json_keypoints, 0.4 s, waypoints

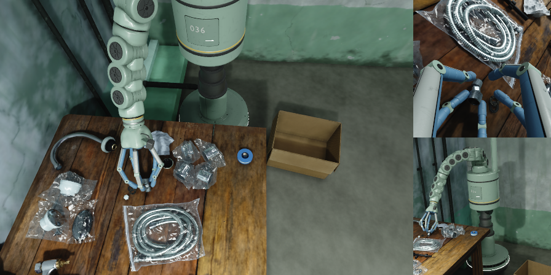R 697 -71 47, 60 16 -79, 5 -99 -16, 43, tips 0 -27 191, 26 -8 191, 16 22 191, -17 23 192, -28 -9 192. Camera 931 219 833, -48 -14 -87, -21 98 -4
{"arm": {"points": [625.5, -90.1, 141.4, 695.8, -40.0, 52.2, 698.9, -101.9, 42.0], "thumb": [0.0, -27.2, 191.3], "index": [26.0, -8.4, 191.1], "middle": [15.9, 21.8, 191.1], "ring": [-16.8, 23.1, 191.8], "little": [-27.5, -8.9, 191.8]}}

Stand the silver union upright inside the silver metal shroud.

{"arm": {"points": [642.0, -88.0, 153.0, 713.5, -37.1, 65.9, 716.6, -96.2, 54.6], "thumb": [0.0, -27.3, 191.3], "index": [26.4, -8.3, 191.2], "middle": [15.9, 22.2, 191.2], "ring": [-14.3, 20.1, 190.8], "little": [-23.5, -7.9, 190.5]}}
